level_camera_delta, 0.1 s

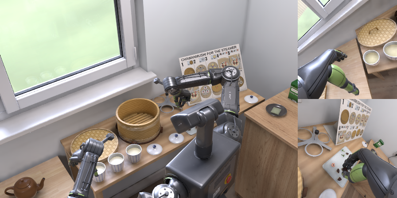R 114 1101 1410, 0 100 0, 64 0 77, 9, tips 15 34 124, 24 57 125, 6 58 126, -10 41 63, -21 39 57. L -322 1070 955, 0 100 0, 76 0 -66, 96, tips 15 12 123, 21 -106 124, 4 -106 125, -13 -107 122, -28 -104 102. Base. Camera 1263, -3 60 80, 100 5 0

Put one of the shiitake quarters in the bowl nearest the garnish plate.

R457499458500483500491t500503499i500499500m500498499r500500500l500500500 L500500500
